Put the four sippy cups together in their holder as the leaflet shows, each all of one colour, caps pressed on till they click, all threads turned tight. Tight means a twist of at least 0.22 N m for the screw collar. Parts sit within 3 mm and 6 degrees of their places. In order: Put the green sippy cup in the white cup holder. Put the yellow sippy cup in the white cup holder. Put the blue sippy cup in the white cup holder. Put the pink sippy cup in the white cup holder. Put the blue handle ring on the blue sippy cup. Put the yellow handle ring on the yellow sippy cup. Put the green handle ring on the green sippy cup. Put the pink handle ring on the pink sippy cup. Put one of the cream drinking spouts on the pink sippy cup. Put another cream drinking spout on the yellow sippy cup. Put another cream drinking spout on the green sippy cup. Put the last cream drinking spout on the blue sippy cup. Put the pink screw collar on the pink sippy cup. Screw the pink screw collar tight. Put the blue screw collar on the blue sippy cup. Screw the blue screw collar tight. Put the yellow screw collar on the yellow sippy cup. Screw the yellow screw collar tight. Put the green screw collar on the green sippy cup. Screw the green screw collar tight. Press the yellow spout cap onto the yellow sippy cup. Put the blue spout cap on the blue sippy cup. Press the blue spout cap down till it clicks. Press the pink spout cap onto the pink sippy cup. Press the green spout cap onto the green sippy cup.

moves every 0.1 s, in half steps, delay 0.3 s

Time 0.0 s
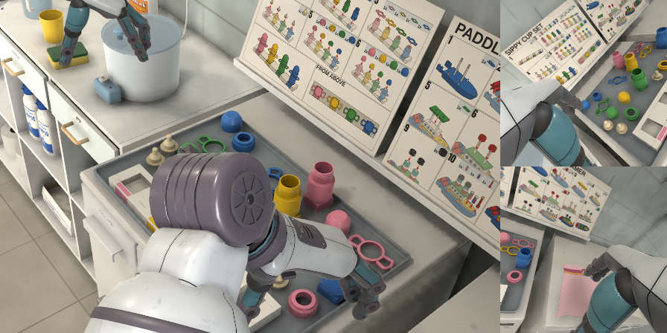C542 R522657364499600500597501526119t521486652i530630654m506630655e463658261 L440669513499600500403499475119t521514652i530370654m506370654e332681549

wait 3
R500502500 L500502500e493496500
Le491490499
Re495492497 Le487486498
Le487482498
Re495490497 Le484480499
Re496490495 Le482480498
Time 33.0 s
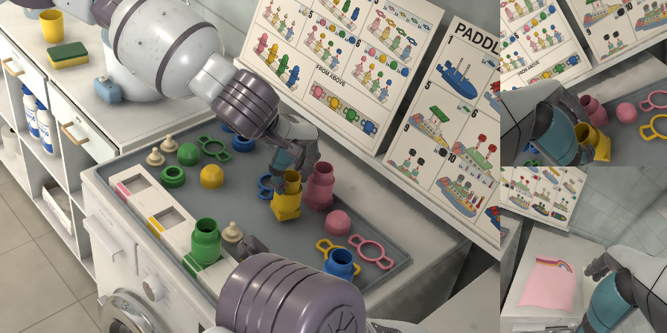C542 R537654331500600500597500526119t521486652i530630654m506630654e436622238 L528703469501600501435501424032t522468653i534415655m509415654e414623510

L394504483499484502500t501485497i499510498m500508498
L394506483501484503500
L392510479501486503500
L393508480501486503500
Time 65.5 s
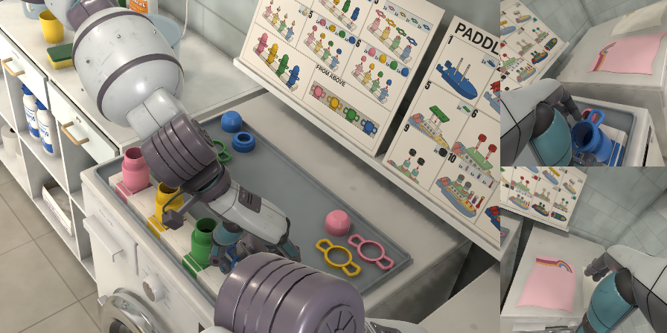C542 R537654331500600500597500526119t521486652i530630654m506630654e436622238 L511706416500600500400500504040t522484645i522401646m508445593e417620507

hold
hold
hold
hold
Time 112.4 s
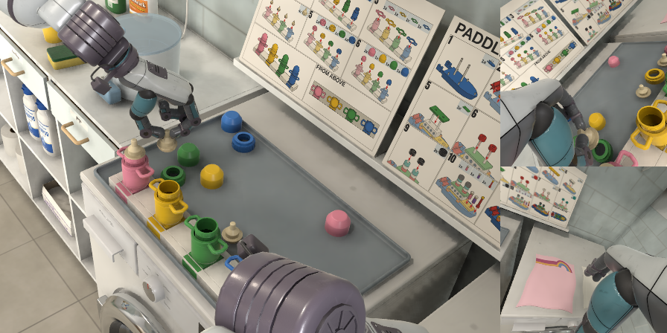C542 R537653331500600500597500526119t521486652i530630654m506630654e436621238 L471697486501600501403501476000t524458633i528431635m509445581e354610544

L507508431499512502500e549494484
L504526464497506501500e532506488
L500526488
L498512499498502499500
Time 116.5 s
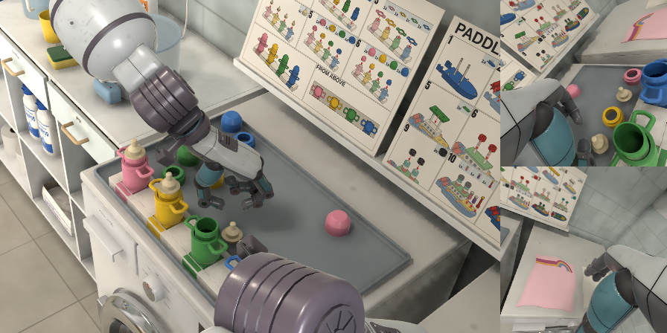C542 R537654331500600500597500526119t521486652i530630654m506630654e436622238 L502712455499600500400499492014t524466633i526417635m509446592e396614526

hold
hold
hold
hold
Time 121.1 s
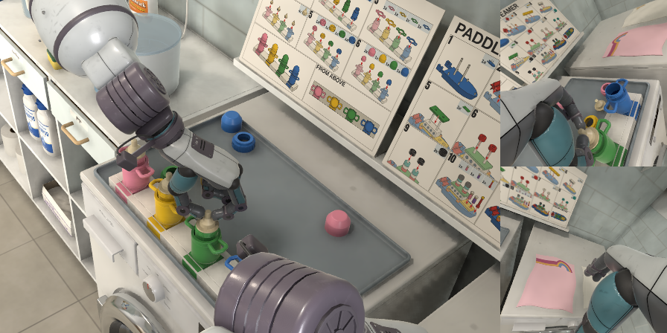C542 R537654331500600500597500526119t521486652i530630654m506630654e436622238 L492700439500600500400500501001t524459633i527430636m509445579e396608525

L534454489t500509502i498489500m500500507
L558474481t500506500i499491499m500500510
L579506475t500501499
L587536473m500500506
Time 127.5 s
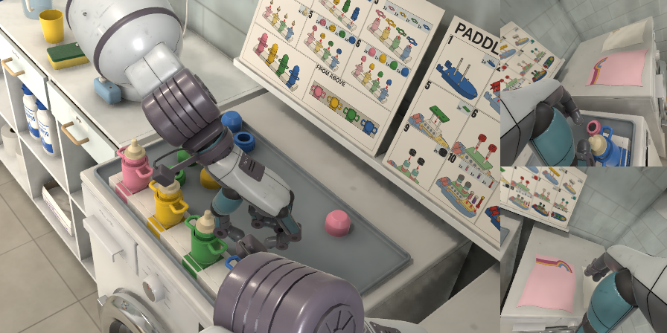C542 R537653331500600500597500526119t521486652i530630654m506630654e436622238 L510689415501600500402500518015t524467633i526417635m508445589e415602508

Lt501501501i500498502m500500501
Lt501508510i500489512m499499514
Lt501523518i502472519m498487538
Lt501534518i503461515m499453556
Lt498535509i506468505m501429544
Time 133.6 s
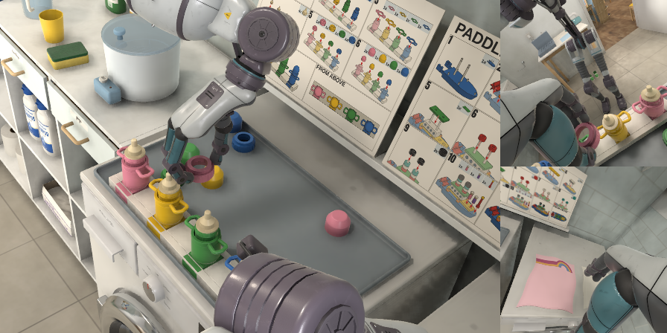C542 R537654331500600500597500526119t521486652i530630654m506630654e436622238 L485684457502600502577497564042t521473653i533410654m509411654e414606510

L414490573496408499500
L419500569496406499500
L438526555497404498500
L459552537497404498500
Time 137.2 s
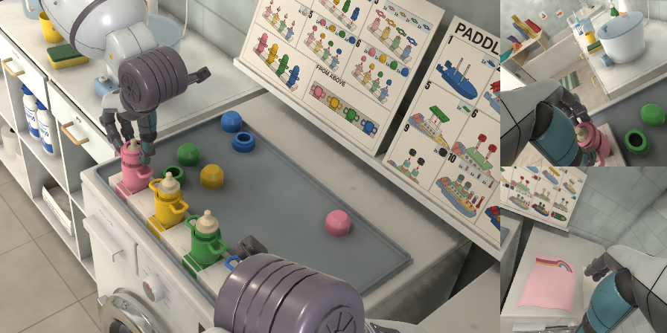C542 R537654330500600500597500526119t521486652i530630654m506630654e436622238 L455700482503600499560498420042t522473653i534411655m509411653e393603527

L496506502501618498500e394516555
L498506503501614498500
L498506503502614497500
L499504504499614497500
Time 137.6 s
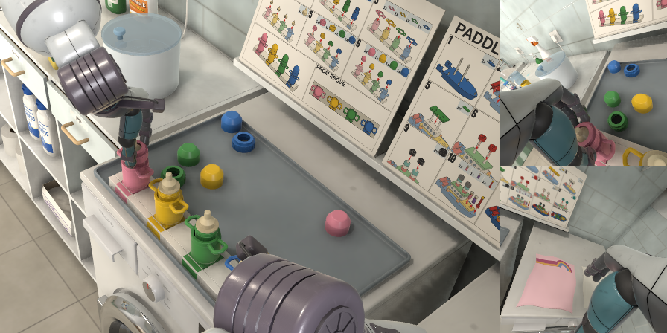C542 R537654330500600500597500526119t521486652i530630654m506630654e436622238 L455700482501600498483499402042t522473653i534411655m509411653e383598532

L499504502499606497500e367540539
L499504502499594497500t500484496i499508498m500507499e381552532
L499504504498566496500
L499504504498532496500
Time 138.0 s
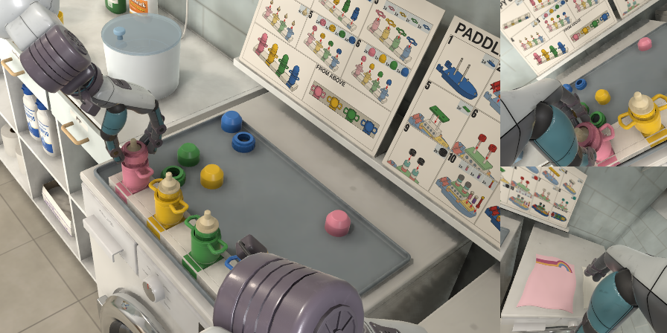C542 R537654330500600500597500526119t521486652i530630654m506630654e436622238 L455700482498600498418498443042t522473653i534411655m509411653e359602542

hold
hold
Lt500485497m500507499
Lt500493499i499504499m500503499
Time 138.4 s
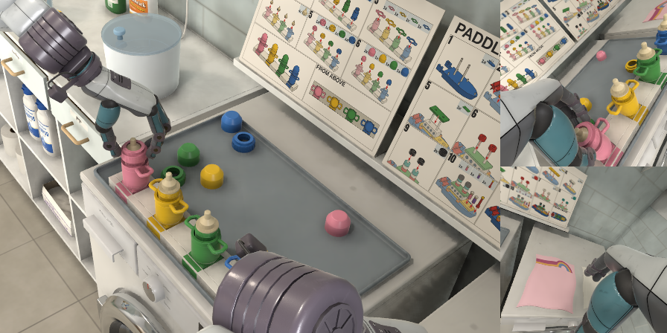C542 R537653331500600500597500526119t521486652i530630654m506630654e436622238 L454700482499600499402499478042t521473653i535411655m509411654e343609546

L501502503t501500500i500499500m500501500
Lt500501500m500499500
Li500499500
Lt500501500i500499500m500499500
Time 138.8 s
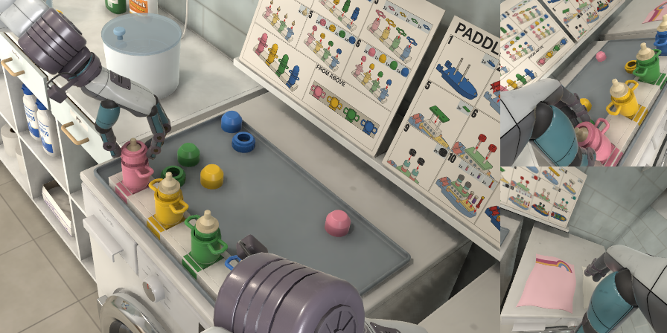C542 R537653331500600500597500526119t521486652i530630654m506630654e436622238 L455700482499600498402499478043t521473653i535410655m509410654e343609546

L500500500500496500500i500498500m500498500
L500500500499472502500t500505500i500494500m500494500
L500500500499444502500t500506500i499495500m500495500
L501500498501416503500t500504500
L502502497502398501500
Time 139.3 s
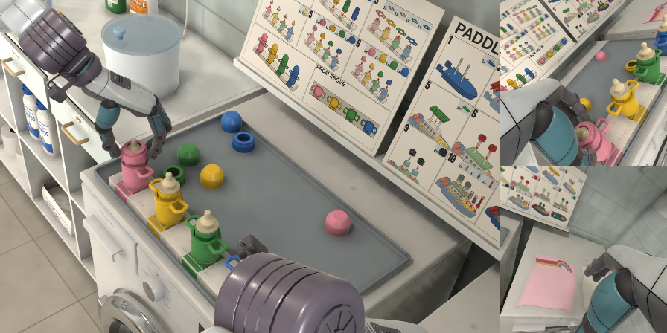C542 R537654331500600500597500526119t521486652i530630654m506630654e436622238 L455700482500600498403499477047t522476653i535408655m509409654e343609546

L503500495503388502500e639492460
L502502497502384504500
L502500497502382504500e629500449
L499502497501382506500e612506449
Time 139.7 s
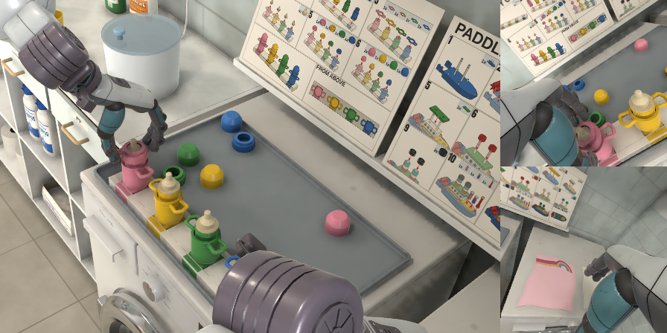C542 R537653331500600500597500525119t521486652i530630654m506630654e436622238 L454700482500600497427498431056t521480653i534403655m509404654e357609544

L501498498503382507500e602484447
L501500498503382507500e586464449
L501498498502382504500e568464454
L501498498502382504500e545474468
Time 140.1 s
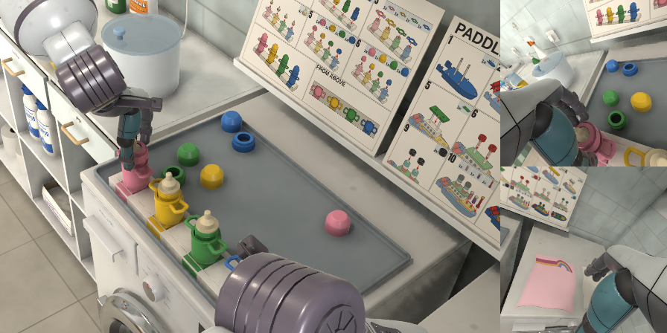C542 R537654331500600500597500526119t521486652i530630654m506630654e436622238 L455701482501600497500497400056t521480653i534403655m509404654e380609535

L500500500499382504500
L502500501498382503500e506516499
L501500503498382503500
L501498503496382502500
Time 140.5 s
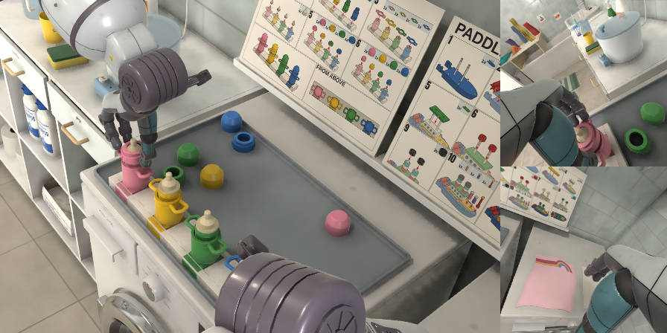C542 R537654330500600500597500525119t521486652i530630654m506630654e436622238 L455700482501600499574499433056t521480653i534403655m509404654e393604527

L500498500497382501500
L499500502497382501500
L500498500496382499500
L499500502496380499500
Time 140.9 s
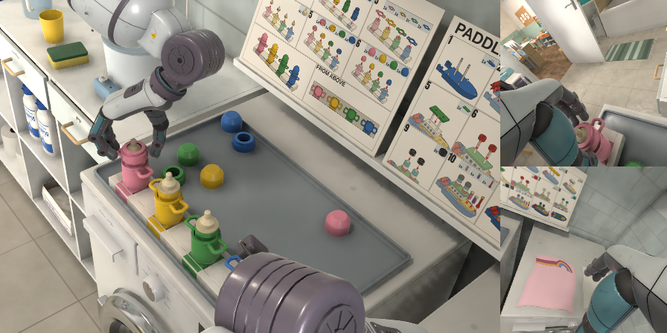C542 R537654331500600500597500526119t521486652i530630654m506630654e436622238 L455700482500600500600500509056t521480653i534403655m509404654e392608528

L499498502497380498500e395508546
L499498502497382498500
L500496500496384495500
L499498502496386495500e386498531
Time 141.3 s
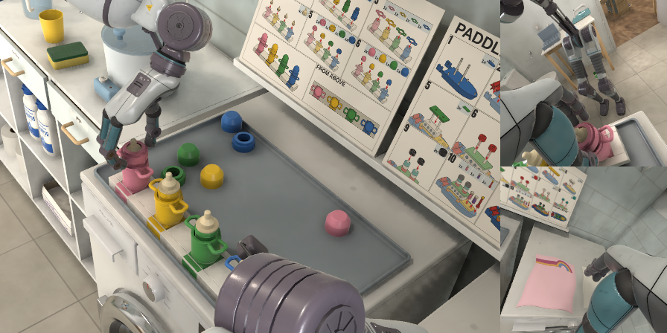C542 R537654331500600500597500526119t521486652i530630654m506630654e436622238 L455701482499600501561499579056t521480653i534403655m509404654e377612537

L499498502496396495500
L500496500496410495500
L499500497496442495500
L501498496498474496500
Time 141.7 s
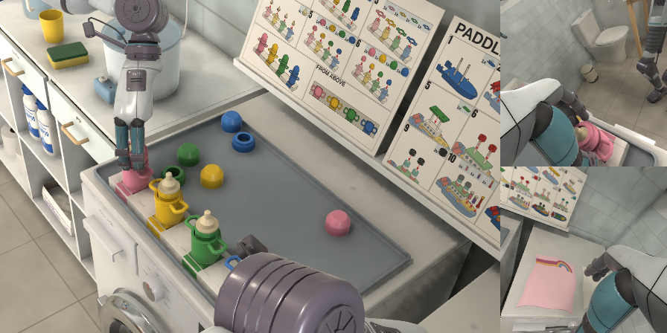C542 R537654331500600500597500526119t521486652i530630654m506630654e436622238 L455701482499600502484498599056t521480653i534403655m509404654e355612544

hold
L502500501498500499500
hold
hold
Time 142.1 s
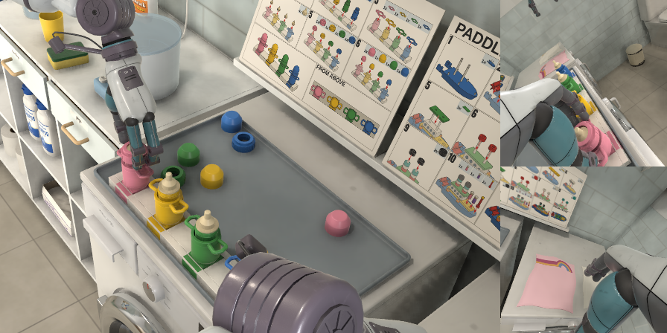C542 R537653331500600500597500526119t521486652i530630654m506630654e436622238 L455700482500600501443499582056t521480653i534403655m509404654e344611546

L498500499t500498501i500501500
L500502500t500495501i500505500m500504501
Lt500492500i500508500m500507500
L500502500500504500500t500490500i500510500m500510500
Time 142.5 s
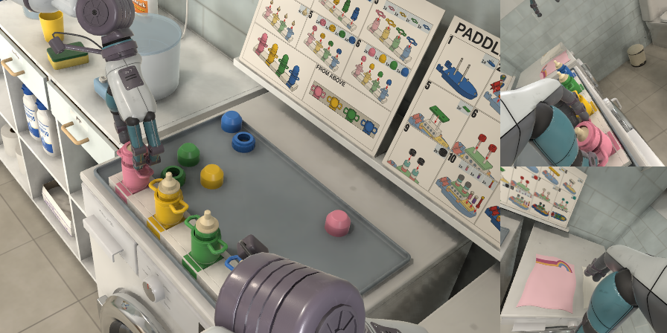C542 R537654331500600500597500526119t521486652i530630654m506630654e436622238 L455700482500600500443500582056t521480653i534403655m509404654e344611546

L500500500500526500500t500490500m500511500
L500502500502552501500t500496499i499502499m500501499
L500504500502578501500t501486496i499506498m500504497e571502487
L503504499502596501500t502476493i499510497m500508496
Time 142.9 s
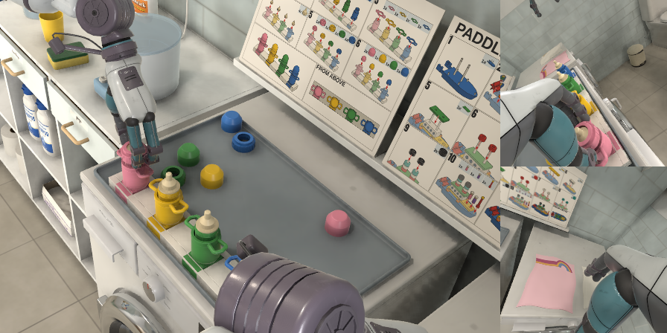C542 R537654331500600500597500526119t521486652i530630654m506630654e436622238 L455701482500600500444500583044t522474653i534410655m509410654e344611546

L503502499503606502500t502475494i499512498m500510497
L501502498503610502500t502476494i498514497m500512497e614498465
L501502498502610504500
L501502498504610505500
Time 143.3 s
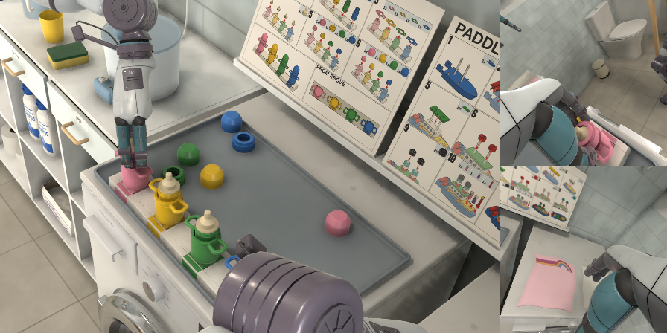C542 R537654331500600500597500525119t521486652i530630654m506630654e436622238 L455701482502600500499500600041t522472653i534410654m509410654e361613543

L501502498505612503500t502476494e600490453
L501502498506612502500
L498502499506612502500
L498502499506610502500e560480463
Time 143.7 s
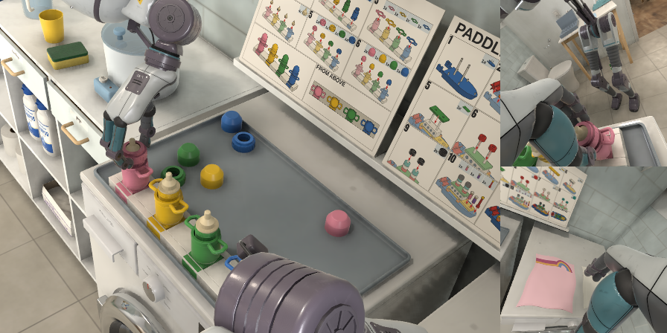C542 R537654330500600500597500525119t521486652i530630654m506630654e436622238 L455701482501600499562500579041t522472653i534410654m509411654e376612537

L500502500506610502500
L500504500506612502500
L500504500504612501500e520476484
L499502502504610501500
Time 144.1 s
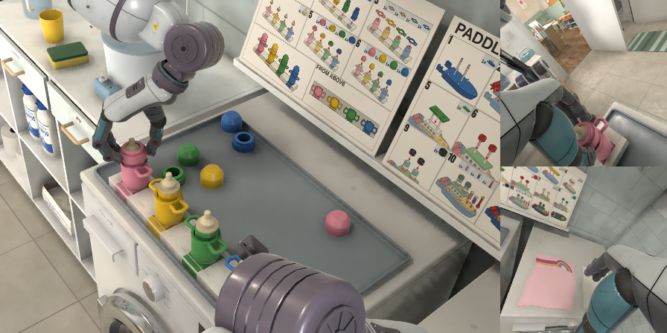C542 R537654330500600500597500525119t521486652i530630654m506630654e436622238 L455701482501600499600499503041t522472653i534411654m509411654e392608528

L499502502504610501500
L499504502506612499500e479472510
L500502500504612498500
L499502502504612498500
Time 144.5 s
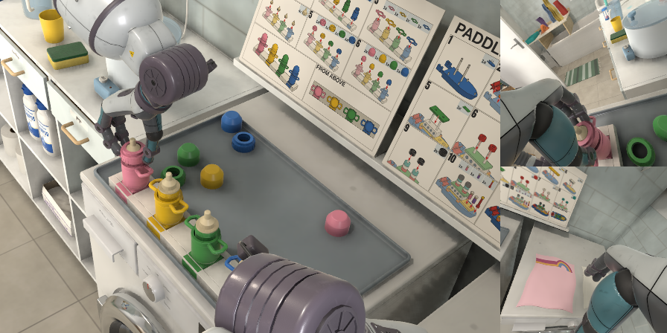C542 R537654330500600500597500526119t521486652i530630654m506630654e436622238 L455701482500600499579499439041t522472653i534411654m509411654e394605526

L499504502503610499500e433480537
L499502502501610498500e407506551
L499502502501610498500
L498502503502612497500
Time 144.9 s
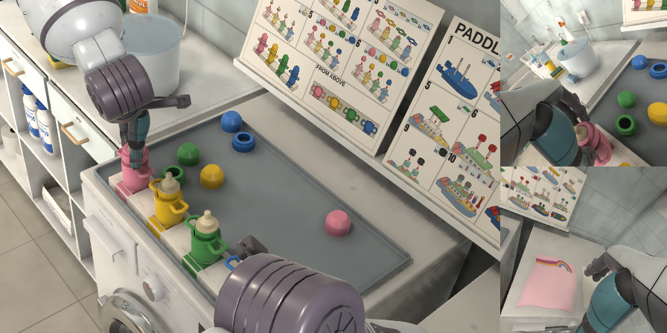C542 R537654330500600500597500526119t521486652i530630654m506630654e436622238 L455701482499600500513500401041t521472653i534411654m509411654e388600530

L499502502501612496500
L499502502499610497500
L499502502498592496500
L501500503498568496500e409538522
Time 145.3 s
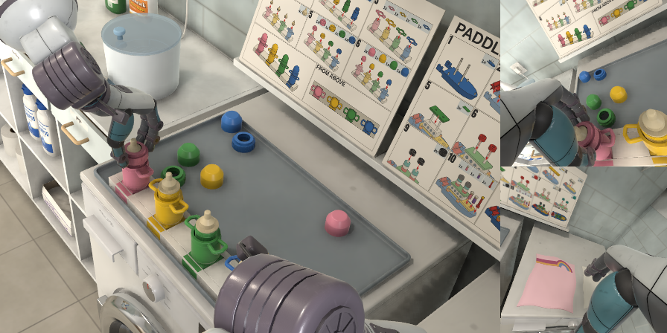C542 R537653331500600500597500526119t521486652i530630654m506630654e436622238 L455702482498600501433500426041t521472653i534411654m509411654e362602541

L501500503498538496500
L501500503498516496500
hold
hold
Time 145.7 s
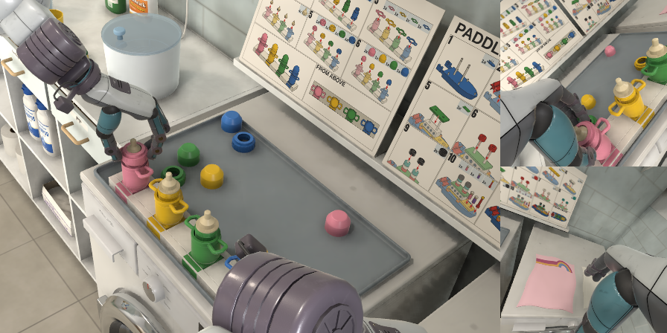C542 R537653331500600500597500526119t521486652i530630654m506630654e436622238 L455702482499600502404500471041t522472653i534411654m509411654e348606545

L503502499500532500500e472518506
L502502501500558500500t499475494i499514497
L501502503500548500500
L500500500498522499500
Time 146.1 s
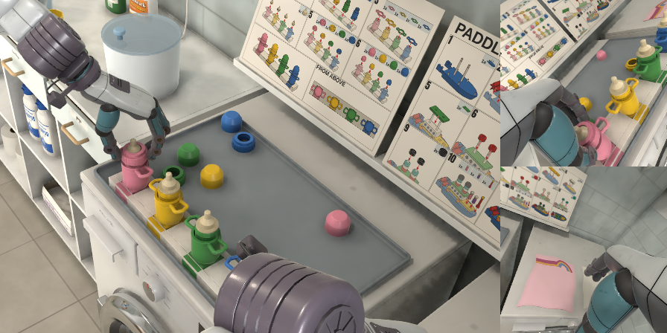C542 R537654330500600500597500526119t521486652i530630654m506630654e436622238 L455702482500600501402500478041t523473653i533410654m509411654e344608546

Lt494475493m500509497
hold
L499500497500506500500
L498502499500526500500t493475493
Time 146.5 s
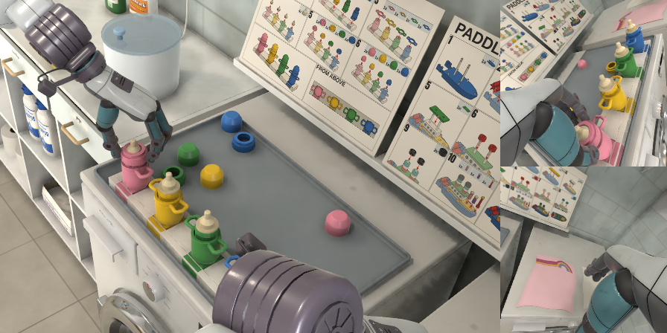C542 R537653331500600500597500526119t521486652i530630654m506630654e436622238 L455702482500600501400500505041t527473653i534410654m509413654e339610547

L499502497500548500500
L501500498500550500500t491476494
L501500498500530500500
hold
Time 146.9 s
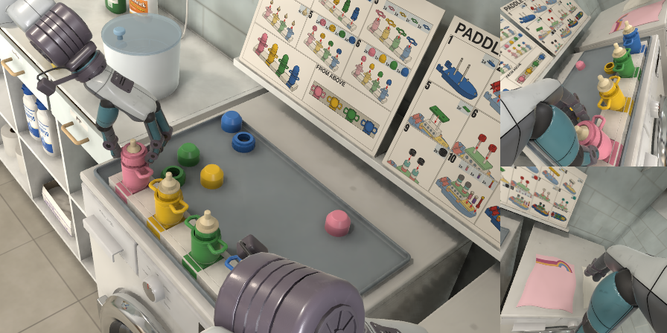C542 R537654331500600500597500526119t521486652i530630654m506630654e436622238 L455702482500600501401500511040t527472653i534410654m508413654e338610547

L499500497498506499500t488476493
hold
hold
L499498497t493487497i500508499m501504499
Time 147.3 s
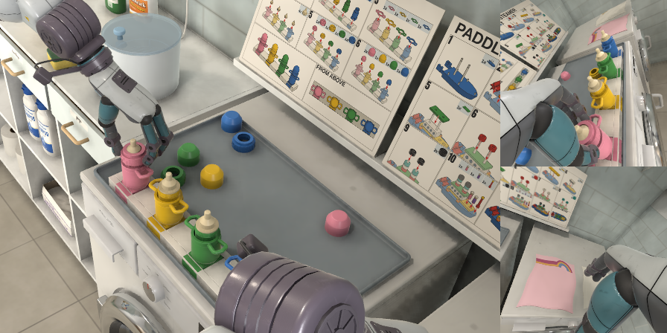C542 R537654331500600500597500526119t521486652i530630654m506630654e436622238 L455702482500600501405500531039t528472653i533410654m508414654e337609547

Lt499499500i500501500m500501500
Lt500501500i500499500m500499500
hold
L500498500t499500500i500499500m500499500
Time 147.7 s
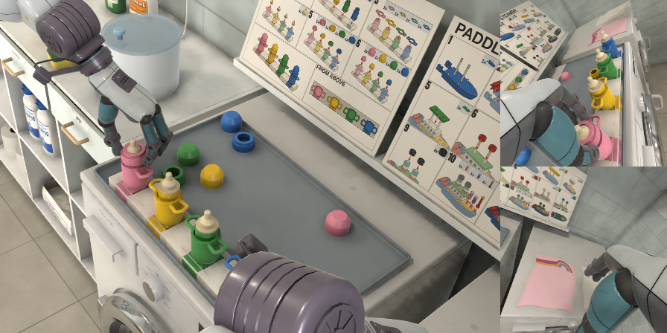C542 R537654331500600500597500526119t521486652i530630654m506630654e436622238 L455702482500600500405500531040t528472653i534409655m508413654e337610547

L500494500500498500500t499500500i500499500e494506501
L500476500500484500500t499504500i500496500m500496500e490512501
L500454500500464500500t496509500i500492500m501490500e487508501
L500442500500442500500t494512500i500491500m501487500e494504501
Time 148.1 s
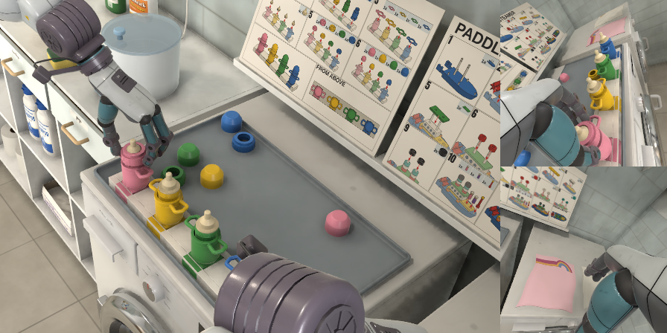C542 R537654331500600500597500525119t521486652i530630654m506630654e436622238 L455701482500600500406500533044t528474653i534408655m507411654e337609547

L502442501500428500500t495508500i500494500m501492500e516496498
L508450505500418500500t497503500i500498500e541486496
L518464512500408500500e574478489
L527484518500402500500e599478484
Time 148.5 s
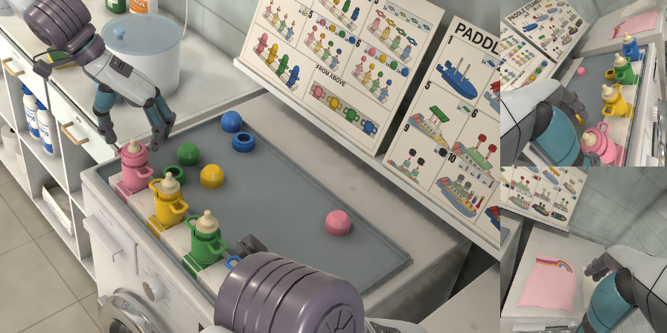C542 R537654331500600500597500526119t521486652i530630654m506630654e436622238 L455692482500600500400500504064t524484653i534400655m508400654e335611547

L533500522500398500500t499500500e623478473
L536516526502394501500e638486464
L542516527503394502500e641492456
L542518527503394502500e636498450
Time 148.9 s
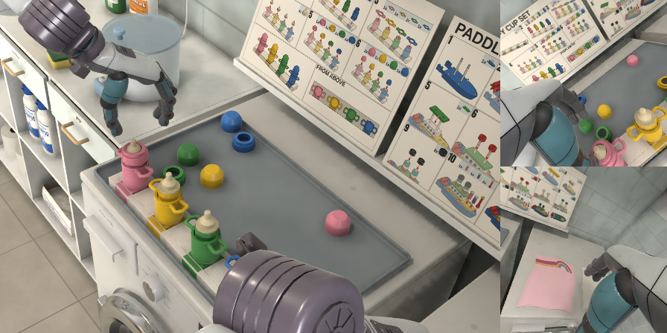C542 R537653331500600500597500525119t521486652i530630654m506630654e436621238 L459686485501600499418500443066t522485653i534399655m509399654e347608545

L539522528502394501500e622508449
L539520528502394501500e613500445
L537522527501394503500e607478439
L539520528501394503500e601464434
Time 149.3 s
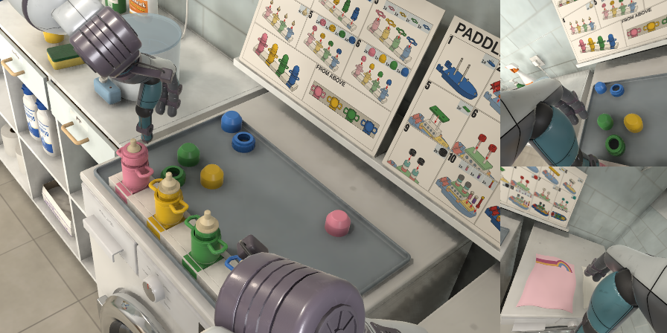C542 R537654330500600500597500525119t521486652i530630654m506630654e436622238 L467690491501600499488499401066t521486653i534399655m509399654e378607536

L539518528501394503500e591468435
L541518529501394503500e575492444
L540518531501394503500e561518454
L538520532500396500500e549538465
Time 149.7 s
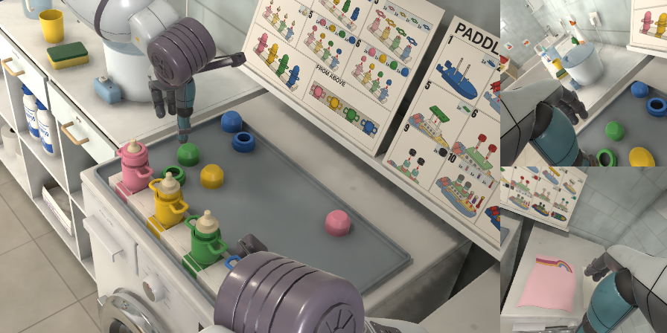C542 R537654331500600500597500525119t521486652i530630654m506630654e436622238 L474694496501600499550499414066t521486653i534399655m509399654e392603527

L538520532500396500500e538546472
L538520530498396499500e531550478
L539518528498396499500e524548482
L536518529498396499500e515544488
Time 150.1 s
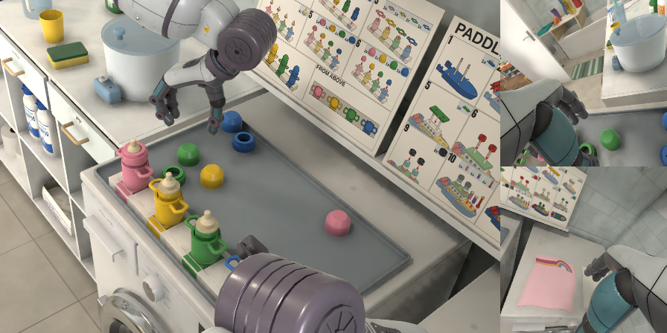C542 R537654331500600500597500525119t521486652i530630654m506630654e436622238 L482698502501600501596500471066t521486653i534399655m509399654e405606518

L535520530498396499500e506542494
L537520531499396497500
L537520531499396497500
L537520531498396496500
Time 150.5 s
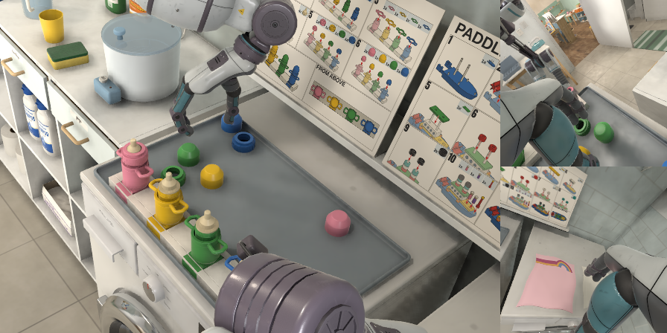C542 R537654330500600500597500525119t521486652i530630654m506630654e436622238 L489702508499600501590500543066t521486653i534399655m509399654e411616514

L538518532498396496500
L537520531498396496500
L537518531499396494500
L535520530499396494500
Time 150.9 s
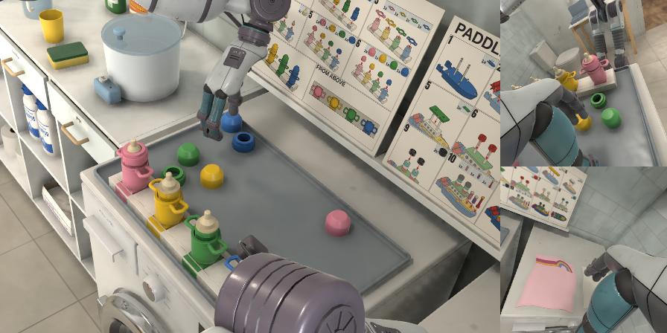C542 R537654331500600500597500526119t521486652i530630654m506630654e436622238 L497705514499600501537500593066t521486653i534399655m509399654e409623515

L533526526499396494500
L526532519499404494500
L514536512500422493500
L507534504500446493500
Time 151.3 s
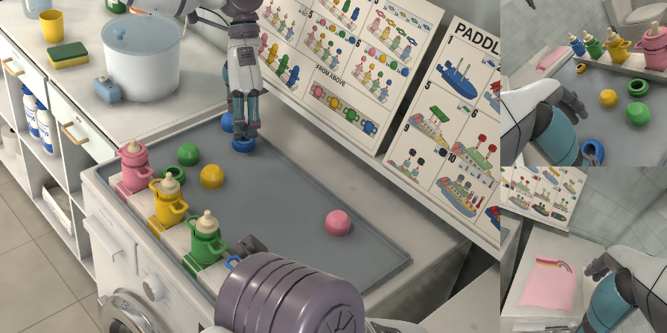C542 R537654331500600500597500526119t521486652i530630654m506630654e436622238 L506711520498600501457498590066t521486653i534399655m509399654e395625526

L500520500501474496500
hold
hold
hold
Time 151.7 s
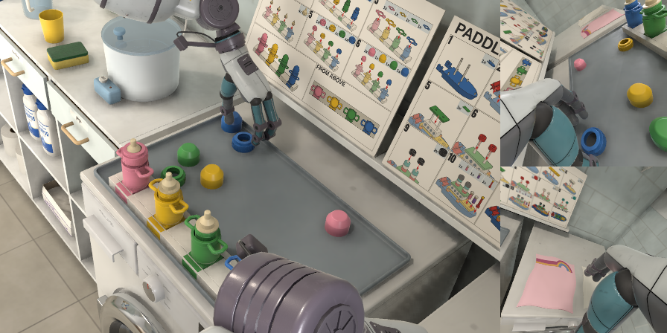C542 R537654331500600500597500526119t521486652i530630654m506630654e436622238 L508717522499600500424499565066t521486653i534399655m509399654e387624531

hold
L501524498501500498500t500499500i500501500m500501500
L501544498t500495500i500504500m500504500
L499544497t500492500i500508500m500508500
